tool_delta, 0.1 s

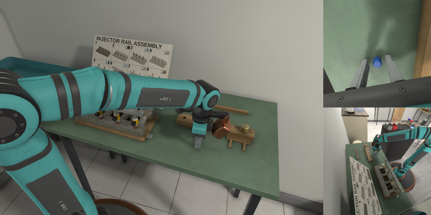R 127 654 599, 0 100 0, 24 0 97, 36. Camera 671, -2 62 78, 100 3 0

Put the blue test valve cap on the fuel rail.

R500500501500500500464
